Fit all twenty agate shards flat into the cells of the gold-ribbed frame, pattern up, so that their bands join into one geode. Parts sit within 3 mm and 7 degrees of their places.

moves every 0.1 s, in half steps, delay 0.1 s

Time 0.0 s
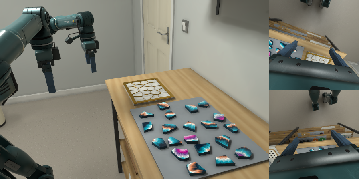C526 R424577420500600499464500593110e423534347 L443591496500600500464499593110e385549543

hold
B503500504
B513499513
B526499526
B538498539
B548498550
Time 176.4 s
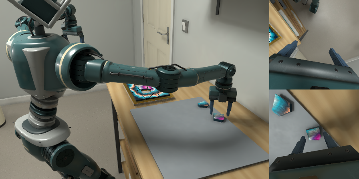C526 R588645467500600499596500472061e523581433 L404591582500600500411500546110e332556590

R500518500
R500512500
R499506502
hold
R500502500500498500481
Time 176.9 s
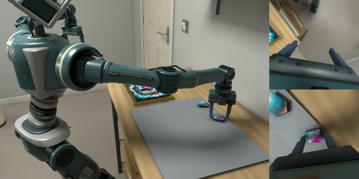C526 R588648467500600499596500472061e523582434 L404591582500600500411500546110e332556590

hold
hold
hold
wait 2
R500486500
R497474503
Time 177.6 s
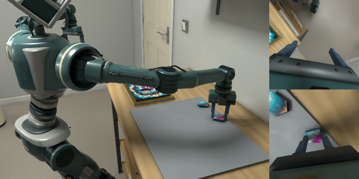C526 R588648467500600499596500473046e523582434 L404591582500600500411500546110e332556590

R485468514500490500500
R467468527500476500500
R444470548500458500500e498484472
R424474565499444502500e498482479
R410480577499432502500
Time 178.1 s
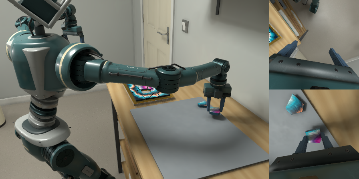C526 R580640475500600499600500495046e522578428 L404591582500600500411500546110e332557590

R403484583499428502500
R398490588499424502500
R398496588499424502500
R397500590500424500500
R398500588500424500500
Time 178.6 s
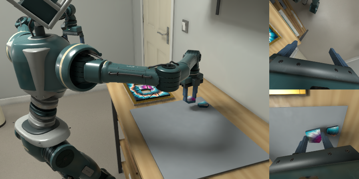C526 R554637497500600498582501558046e523578432 L404591582500600500411500546110e332557590

R398500586499424502500
R398500586499424502500
R398506588501424502500e503502572
R400510587501426502500
R406514580502432501500
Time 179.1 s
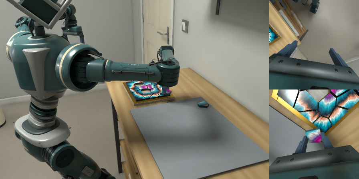C526 R528638520500600498525502597046e524579449 L404591582500600500411500546110e332556590

R415516572500438500500
R432516557500450500500
R451514544500462500500
R468508528502476501500
R480504517501486502500
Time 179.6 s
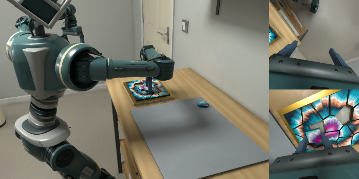C526 R510642536501600498478502598046e521582464 L404591582500600500411500546110e332556590

R491502510
R496502505500498500500
hold
hold
hold
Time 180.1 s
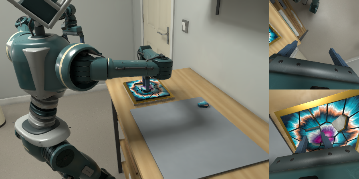C526 R508643538500600499474501597046e521582465 L404591582500600500411500546110e332556590

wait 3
R500504500
R500510500500498500500
R500514500
R500514500
R501510498
R501506498
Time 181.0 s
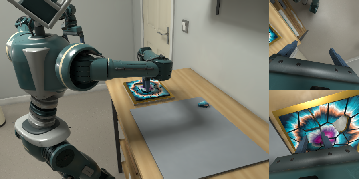C526 R508645538500600499474501596046e521583465 L404591582500600500411500546110e332556590

hold
R500502500500500500510
R500500500500500500507
hold
hold
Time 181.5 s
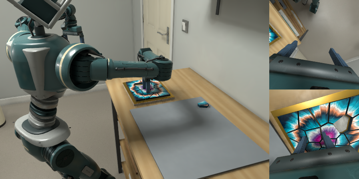C526 R508646537500600499473501596053e521584465 L404591582500600500411500546110e332556590

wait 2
R500490500
R502480499
R517476491500504500500
R540480479500508500507
R570482463500512500500
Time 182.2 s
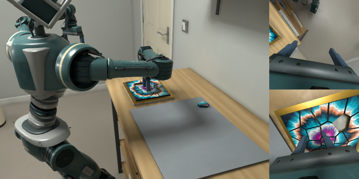C526 R511642536500600499475501597053e522582462 L403591582500600500411500546110e332556590

R592482451500516500500
R610486442500518500500
R622490437500520500500
R625494434500520500500
R623498433500520500500
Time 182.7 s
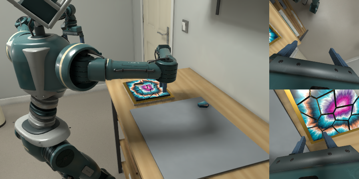C526 R537638522500600499490501600060e524579448 L404591582500600500411500546110e332556590

R625506432500522500500
R622512435498522499500
R615518439499520498500
R600522447501516498500
R580520457501512498500
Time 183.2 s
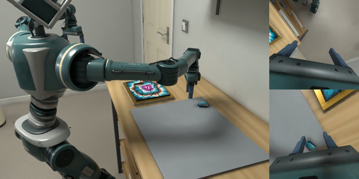C526 R568641504499600499509501600060e524580446 L404591582500600500411500546110e332556590

R559516470501510498500
R536510484
R519506491498504499500
R509502499
hold
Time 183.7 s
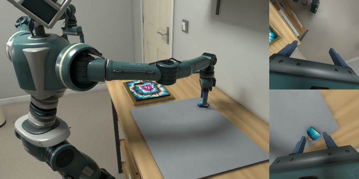C526 R579644498499600499516502599060e524581451 L404591582500600500411500546110e332556590

hold
R500500500
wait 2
R500508500
R500516500
R500520500
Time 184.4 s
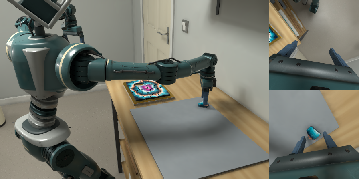C526 R580645498499600498516502599060e524582451 L404591582500600500411500546110e332556590

R500518500
R500512500
R499506502
hold
R500502500
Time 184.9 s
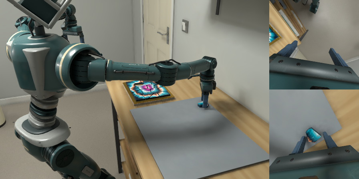C526 R580648498499600498516502599060e523583452 L404591582500600500411500546110e332556590

R501500498500500500483
hold
R500500500
hold
hold
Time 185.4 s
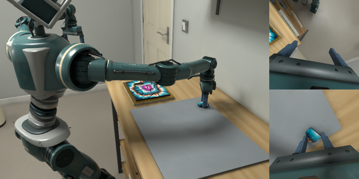C526 R580648498499600498516502599046e523583452 L404591582500600500411500546110e332556590

hold
R500488500500500500496
R498474501500502500500
R486468510500514500500
R468468522500530500500
R449470537500550500500e501484482
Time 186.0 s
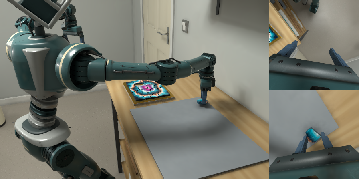C526 R577643500499600498526502597046e524581449 L404591582500600500411500546110e332556590

R433472549500566500500e500486485
R417480558499578502500e501492498
R412486563501586502500e501494504
R409490566501592502500
R409494566499592502500
